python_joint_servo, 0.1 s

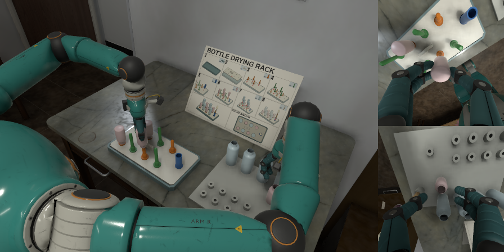R joints 76 79 -36 80 85 -101 -69, 546 -444 884, -1 0 -100, 5 100 0, 53, tips 0 -36 145, 12 34 147, -12 35 147. L joints 117 42 -73 106 -82 91 -40, 427 -3 911, 0 0 -100, -65 -76 0, 27, tips 0 23 145, 12 -21 146, -12 -20 147. Torso joints 390. Base. Camera -6 -512 1508, 61 44 -66, 60 -80 1
right.servo_j([1.327, 1.382, -0.627, 1.400, 1.483, -1.756, -1.209])
right.gripper.move(0.053)
right.move_thumb(0.000, -0.036, 0.145)
right.move_index(0.012, 0.034, 0.147)
right.move_middle(-0.012, 0.035, 0.147)
left.servo_j([2.047, 0.734, -1.269, 1.856, -1.436, 1.592, -0.695])
left.gripper.move(0.027)
left.move_thumb(0.000, 0.023, 0.145)
left.move_index(0.012, -0.021, 0.146)
left.move_middle(-0.012, -0.020, 0.147)
torso.move(0.390)
base.move(0.000, 0.000, 0.000)

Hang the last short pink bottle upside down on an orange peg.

right.servo_j([1.270, 1.364, -0.633, 1.402, 1.463, -1.694, -1.214])
right.gripper.move(0.043)
right.move_thumb(0.000, -0.031, 0.145)
right.move_index(0.012, 0.030, 0.147)
right.move_middle(-0.012, 0.030, 0.147)
left.servo_j([2.016, 0.724, -1.292, 1.856, -1.471, 1.573, -0.697])
left.gripper.move(0.012)
left.move_thumb(0.000, 0.013, 0.142)
left.move_index(0.012, -0.013, 0.144)
left.move_middle(-0.012, -0.012, 0.144)
